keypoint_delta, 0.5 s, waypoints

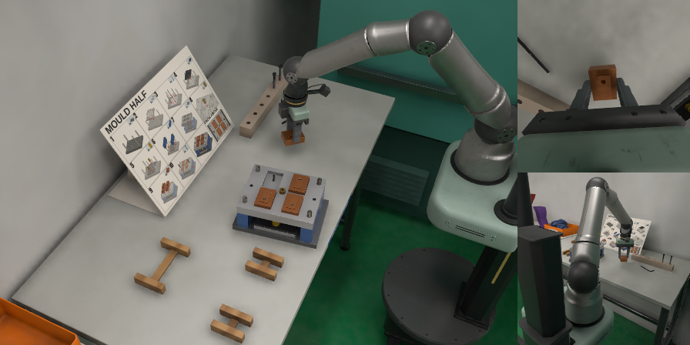R 101 1060 1198, 0 100 0, 30 0 -96, 44. Base. Camera 1991, 0 72 70, 100 0 0

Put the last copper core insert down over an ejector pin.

R459438379481502467524499518 B500500500
